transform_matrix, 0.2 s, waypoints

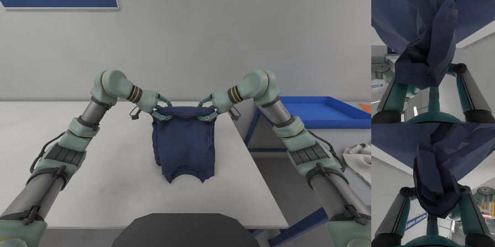R 586 -65 217, 36 68 -64, -72 64 27, 7, tips 0 -8 145, 18 10 149, -6 0 146. L 587 70 217, 35 -68 -64, 73 63 -27, 6, tips 0 9 146, 15 -9 148, -6 1 146. Base. Head 0 36. Camera 114 0 496, 81 0 -59, 0 -100 0
right matrix: -0.595 -0.719 0.359 0.586 -0.361 0.639 0.680 -0.065 -0.718 0.275 -0.640 0.217; gripper: 0.007; thumb: 0.000 -0.008 0.145; index: 0.018 0.010 0.149; middle: -0.006 0.000 0.146
left matrix: -0.591 0.726 0.351 0.587 0.370 0.631 -0.682 0.070 -0.717 -0.273 -0.642 0.217; gripper: 0.006; thumb: 0.000 0.009 0.146; index: 0.015 -0.009 0.148; middle: -0.006 0.001 0.146
base: 0.000 0.000 0.000
head: 0.001 0.622

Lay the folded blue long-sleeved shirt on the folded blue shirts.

right matrix: -0.595 -0.719 0.359 0.603 -0.361 0.639 0.679 -0.062 -0.718 0.274 -0.640 0.207; gripper: 0.014; thumb: 0.000 0.009 0.135; index: -0.012 -0.007 0.128; middle: 0.019 -0.011 0.128
left matrix: -0.603 0.720 0.344 0.604 0.368 0.633 -0.681 0.074 -0.708 -0.284 -0.647 0.207; gripper: 0.014; thumb: 0.000 -0.008 0.135; index: -0.014 0.008 0.128; middle: 0.019 0.011 0.128
base: -0.001 0.000 0.000
head: 0.002 0.622
